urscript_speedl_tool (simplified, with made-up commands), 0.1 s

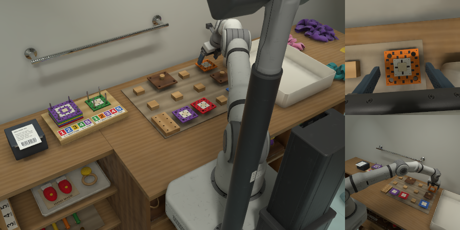R 194 927 1535, -21 92 33, 83 0 55, 90. Base. Camera 994, 1 64 77, 100 -2 0

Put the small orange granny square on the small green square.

speedl(in_tool([-0.009, -0.011, 0.049, 0.00, 0.00, 0.00]), a=5)
rq_move(47)
set_base([0.000, 0.000, 0.00])
